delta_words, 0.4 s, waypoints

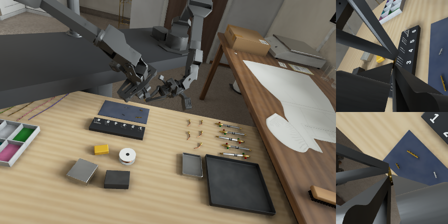R -6 433 595, 21 89 41, -56 45 -69, 3. L 21 445 596, -76 38 -52, -2 79 61, 2. Camera 558, 13 63 77, 98 -21 0

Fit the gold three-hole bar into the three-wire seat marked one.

R close 3 L tipaway 0 open 20
